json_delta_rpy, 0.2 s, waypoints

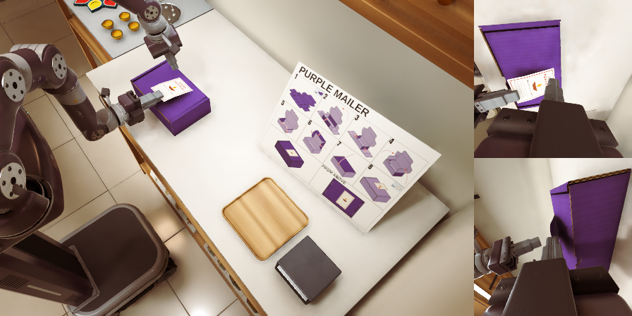R 478 63 106, 99 4 -16, -16 0 -99, 0. L 572 106 151, 15 -3 -99, 96 -22 15, 0. Base. Camera 249 -635 917, 30 39 -87, 78 -62 -1

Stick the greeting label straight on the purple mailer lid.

{"right": {"position": {"x": -2.4, "y": -0.3, "z": -11.5}, "rotation": {"roll": -0.4, "pitch": 2.2, "yaw": 0.2}}, "left": {"position": {"x": -1.7, "y": -26.7, "z": -22.9}, "rotation": {"roll": -0.4, "pitch": 0.4, "yaw": 0.4}}, "base": {"forward": 0.1, "left": 0.2, "turn_left": 0.0}}
